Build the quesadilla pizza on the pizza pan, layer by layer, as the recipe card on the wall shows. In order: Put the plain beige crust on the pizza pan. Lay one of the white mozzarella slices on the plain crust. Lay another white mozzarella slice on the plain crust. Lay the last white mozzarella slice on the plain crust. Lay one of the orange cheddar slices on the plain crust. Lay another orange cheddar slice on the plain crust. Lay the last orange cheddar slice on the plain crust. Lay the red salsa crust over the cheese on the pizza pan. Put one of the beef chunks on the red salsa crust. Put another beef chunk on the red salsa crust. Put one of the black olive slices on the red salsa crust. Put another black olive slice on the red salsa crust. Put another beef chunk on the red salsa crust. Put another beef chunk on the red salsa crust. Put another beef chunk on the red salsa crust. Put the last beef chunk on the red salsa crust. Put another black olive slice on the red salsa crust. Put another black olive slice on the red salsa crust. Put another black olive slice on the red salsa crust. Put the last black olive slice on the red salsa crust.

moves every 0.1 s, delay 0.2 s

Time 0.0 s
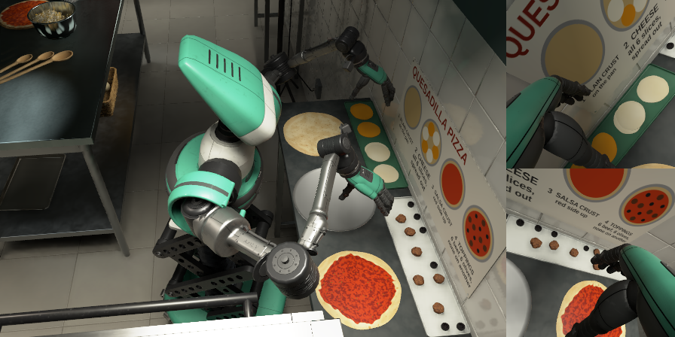C547 R576744445501600500597499474096t515488623i521606624m504606625r487607622l472604602e520710373 L595737546499600500403499526096t515512623i521394624m504394625r487393622l472396602e524741597

hold
B500502505
B498509518
B496517535
B495524549
B494529560
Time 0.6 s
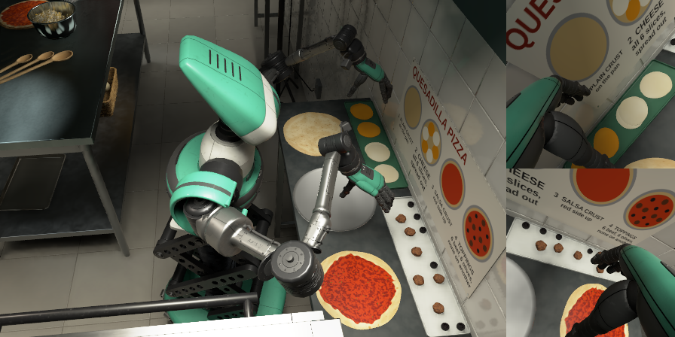C547 R577744450501600501597499478096t515488623i521606624m504606625r487607622l472604602e523710375 L593736551499600501403499523096t515512623i521394624m504394625r487393622l472396602e521741600

B492531566
B492531567
B493529561
B494524551
